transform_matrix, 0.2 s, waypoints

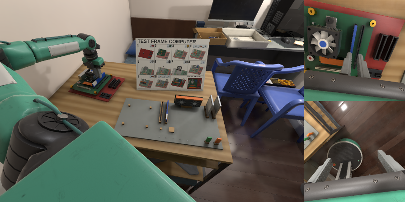R 441 -235 284, 0 0 -100, 0 -100 0, 110. L 417 739 79, 0 1 -100, 37 -93 -1, 14. Base. Head 40 47. Camera 114 53 573, 52 44 -73, 64 -77 0
right matrix: 1.000 0.000 -0.002 0.441 0.000 -1.000 -0.001 -0.235 -0.002 0.001 -1.000 0.284; gripper: 0.110
left matrix: 0.930 0.368 0.001 0.417 0.368 -0.930 0.006 0.739 0.003 -0.005 -1.000 0.079; gripper: 0.014
base: 0.000 0.000 0.000
head: 0.697 0.822

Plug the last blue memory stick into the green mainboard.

right matrix: 1.000 0.000 -0.001 0.441 0.000 -1.000 0.000 -0.235 -0.001 0.000 -1.000 0.284
left matrix: 0.923 0.384 0.000 0.426 0.384 -0.923 0.005 0.694 0.002 -0.005 -1.000 0.089
